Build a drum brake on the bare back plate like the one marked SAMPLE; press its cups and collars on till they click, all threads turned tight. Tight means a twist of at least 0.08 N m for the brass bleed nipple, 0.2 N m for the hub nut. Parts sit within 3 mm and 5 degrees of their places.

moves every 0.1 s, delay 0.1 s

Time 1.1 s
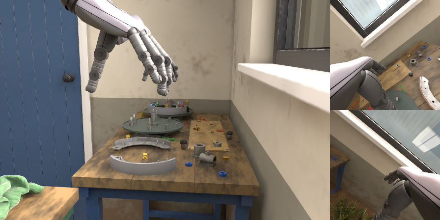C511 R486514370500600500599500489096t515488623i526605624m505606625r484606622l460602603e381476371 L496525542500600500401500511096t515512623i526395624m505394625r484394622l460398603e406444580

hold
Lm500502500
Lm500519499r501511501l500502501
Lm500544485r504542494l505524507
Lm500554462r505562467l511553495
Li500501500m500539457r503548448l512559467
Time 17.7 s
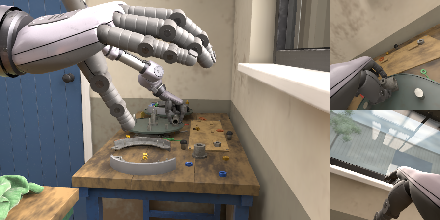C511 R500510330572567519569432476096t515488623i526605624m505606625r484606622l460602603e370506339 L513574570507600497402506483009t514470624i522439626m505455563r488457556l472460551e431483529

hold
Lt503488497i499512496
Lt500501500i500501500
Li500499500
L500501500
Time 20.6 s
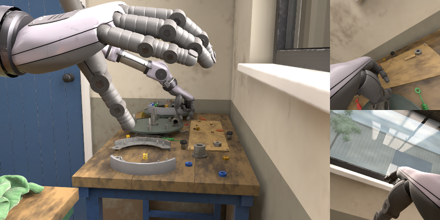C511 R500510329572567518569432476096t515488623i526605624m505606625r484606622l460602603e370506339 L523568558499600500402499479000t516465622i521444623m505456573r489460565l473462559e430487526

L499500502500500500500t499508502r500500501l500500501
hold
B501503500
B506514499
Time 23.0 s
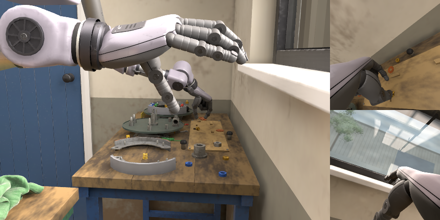C511 R514510354572567518569432475096t515488623i526605624m505606625r484606622l460602603e384506365 L542568566491596528407502463013t515473624i522434625m505456574r489460566l473462560e444504532

L516500441520489504500
L516502441521489504500
L515505444522488505500
L513509453522488505500
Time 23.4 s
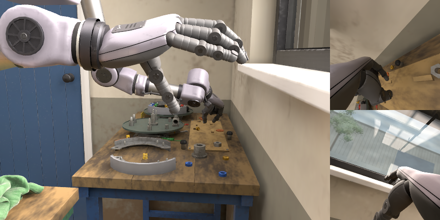C511 R514510354572567518569432475096t515488623i526605624m505606625r484606622l460602603e384506365 L547568543479583552414510450013t515473624i522434625m505456574r489460566l473462560e456517500

L510510465520489504500
L506507482513494503500
L502502495
hold
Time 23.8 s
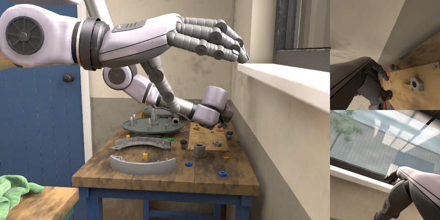C511 R514510354572567518569432475096t515488623i526605624m505606625r484606622l460602603e384506364 L550570534470570564419517444013t515473624i522434625m505456574r489460566l473462560e466517488

hold
hold
hold
L499500500
hold
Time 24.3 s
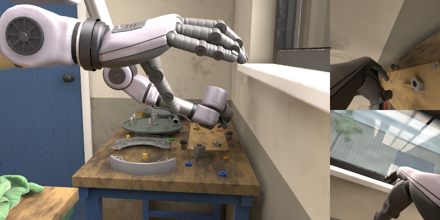C511 R514510354572567518569432475096t515488623i526605624m505606625r484606622l460602603e384506364 L550570534470571564419517444013t515473624i522434625m505456574r489460566l473462560e466517488

hold
hold
B499501500
B497510500
B492524500
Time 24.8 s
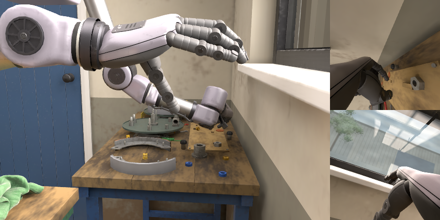C511 R514510354572567518569432475096t515488623i526605624m505606625r484606622l460602603e384506365 L549570534470571564419516444013t515473624i522434625m505456574r489460566l473462560e466517489

B487539501
B484550501
B482556501
B482555500
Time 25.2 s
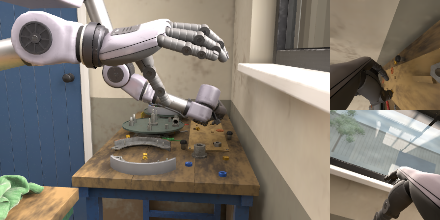C511 R510510374572567518569432475096t515488623i526605624m505606625r484606622l460602603e380506384 L545570555470570564419517444013t515473624i522434625m505456574r489460566l473462560e462517508

B484551500
B487541501
B492526501
B496511500
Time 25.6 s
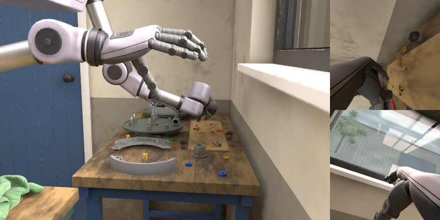C511 R507510392572567518569432475096t515488623i526605624m505606625r484606622l460602603e377506400 L542570573470571564419517444013t515473624i522434625m505456574r489460566l473462560e458517524

hold
hold
hold
hold
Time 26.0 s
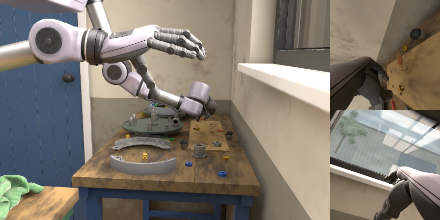C511 R506510393572567518569432475096t515488623i526605624m505606625r484606622l460602603e376506403 L541570573470571564419516444013t515473624i522434625m505456574r489460566l473462560e458517527

hold
L499503501
L496519510501498500500
L492535518502497501500
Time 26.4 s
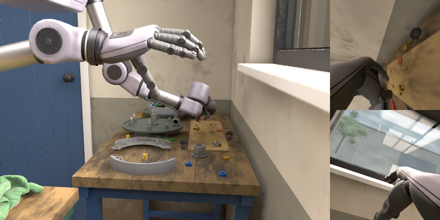C511 R506510393572567518569432475096t515488623i526605624m505606625r484606622l460602603e376506403 L541571574470571564419517444013t515473624i522434625m505456574r489460566l473462560e458517527

L492534518
L495523512
L498511505
hold
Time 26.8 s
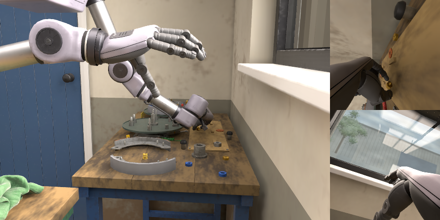C511 R506510393572567518569432475096t515488623i526605624m505606625r484606622l460602603e376506403 L539583580468569565420517442013t514473624i522434625m505456574r489460566l473462560e463515529

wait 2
Lt502496500i500503500
Lt502495500i500504500
Lt502495500i500505500
Lt501495500i500499500
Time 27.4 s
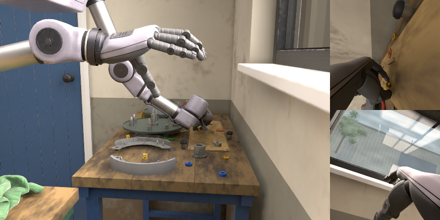C511 R506510393572567518569432475096t515488623i526605624m505606625r484606622l460602603e376506403 L539583580468569565420517442010t514470624i522436626m505456574r489460566l473462560e463515529

Lt501496500i500499500
Lt501500500i500502500
Lt501497499i499508498m500500499r500500499l500500498
Lt501496499i499509498m500500497r500500497
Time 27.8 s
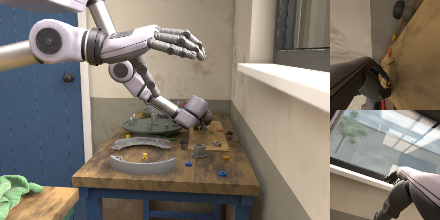C511 R506510393572567518569432475096t515488623i526605624m505606625r484606622l460602603e376506403 L539583580468569565420517442007t514468624i522437626m505456574r489460566l473462560e463515529

L499495497499500500500t501495499i499508498l500500497
L501484492497501500500m500500497r500500497
L500478491491504501500m500500497r500500497l500500498
L497480495481509502500i500503499m500500497l500500498
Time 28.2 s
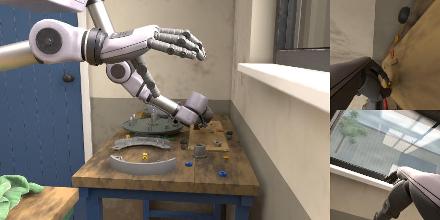C511 R506510393572567518569432475096t515488623i526605624m505606625r484606622l460602603e376506403 L539580578469571563420515443004t514467624i522440625m505456571r489460562l473462557e461516529

L491483500474513502500t501495499i500504499m500500497r500499498
L487485501472515502500t501494499i500505499m500500497l500499498
L484484499471515502500t501494498r500499498
L482484498470515503500t501494498i500506498
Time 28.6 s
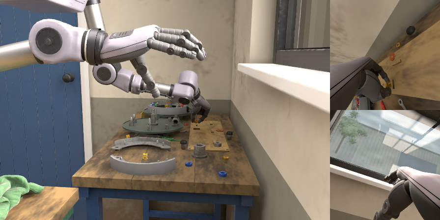C511 R506510393572567519569432476096t515488623i526605624m505606625r484606622l460602603e376506403 L534573576476591535409492459004t514467624i522440626m505456566r488459559l473462554e443517543

L480484498470515503500t501494498i500507498r500499499l500499499
L480485498470515503500m500500499
L479485498470514503500
L478486498470514503500
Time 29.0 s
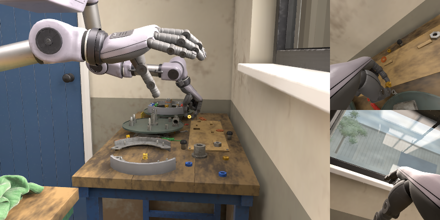C511 R506510393572567519569432476096t515488623i526605624m505606625r484606622l460602603e376506402 L526567574476597501404477488004t514467624i522440626m505456565r488458558l472461553e432504571

L479488499470514503500
L480490500469514503500
L484492501470513503500
L487494502470513503500
